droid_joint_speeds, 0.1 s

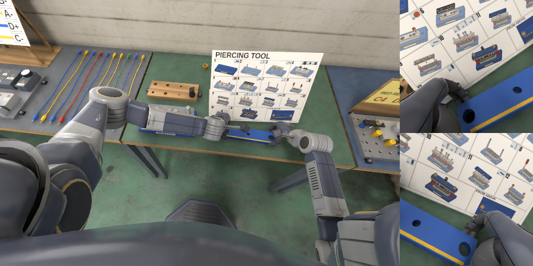R joints 92 23 -93 92 32 -52 6, 475 -256 17, 1 21 -98, 100 -4 0, 50, tips 15 14 124, 24 78 125, 7 79 125, -10 41 58, -21 40 53. L joints 13 59 -111 80 18 -55 103, 482 -55 17, -1 -21 -98, -100 3 0, 50, tips 15 -13 124, 24 -78 125, 6 -78 125, -10 -40 60, -21 -40 54. Torso joints 711. Base. Head 8 62. Camera 97 8 693, 46 7 -88, 14 -99 0

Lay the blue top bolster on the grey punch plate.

[0.02, 0.01, 0.00, 0.08, -0.01, -0.06, 0.03, 0.63, 0.000, 0.000, 0.000, 0.000, 0.000, 0.000, 0.000, 0.000, 0.000, 0.000, 0.007, -0.014, 0.000, 0.000, 0.000, 0.02, 0.03, 0.02, 0.07, 0.02, -0.05, -0.02, 0.63, 0.000, 0.000, 0.000, 0.000, 0.000, 0.000, 0.000, 0.000, 0.000, 0.000, 0.000, 0.000, 0.000, 0.000, 0.000, 0.000, 0.000, 0.000, 0.00, 0.00, 0.00]
